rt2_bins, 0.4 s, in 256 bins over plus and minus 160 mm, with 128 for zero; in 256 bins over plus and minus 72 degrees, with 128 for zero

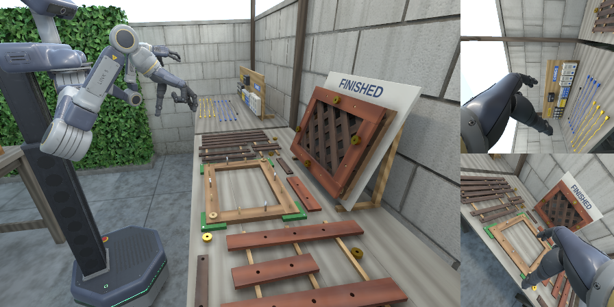R 359 -453 357, 0 0 -100, 100 0 0, 96, tips 15 -12 123, 24 105 124, 6 106 125, -10 40 67, -21 39 59. L 566 324 465, 61 54 -59, -77 58 -27, 96, tips 15 12 123, 24 -105 124, 6 -106 125, -10 -40 66, -22 -39 60. Base. Camera 177 -1172 536, 42 80 -43, 88 -48 -4

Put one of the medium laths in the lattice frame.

0 128 128 128 128 128 128 0 128 128 128 128 128 128 128 128 128 128 128 128 128 128 128 104 102 32 130 157 109 0 128 128 128 128 128 128 128 128 128 128 128 128 128 128 128 128 128 128
